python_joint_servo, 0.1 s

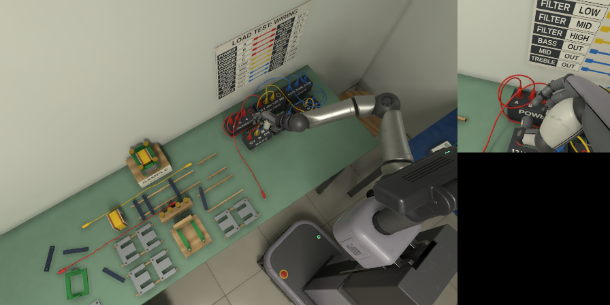R joints 102 47 61 105 39 36 -53, 594 -65 168, 24 59 -77, 93 -37 1, 10, tips 14 23 90, 15 55 92, 5 36 62, -9 34 55. Torso joints 796. Base. Camera 224 442 1329, 28 -28 -92, -68 -73 1
arm.servo_j([1.785, 0.823, 1.067, 1.831, 0.681, 0.627, -0.931])
arm.gripper.move(0.010)
arm.move_thumb(0.014, 0.023, 0.090)
arm.move_index(0.015, 0.055, 0.092)
arm.move_middle(0.005, 0.036, 0.062)
arm.move_ring(-0.009, 0.034, 0.055)
torso.move(0.796)
base.move(0.000, 0.000, 0.000)

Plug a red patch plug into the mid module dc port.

arm.servo_j([1.828, 0.832, 0.994, 1.867, 0.762, 0.452, -1.123])
arm.move_index(0.014, 0.055, 0.092)
torso.move(0.797)
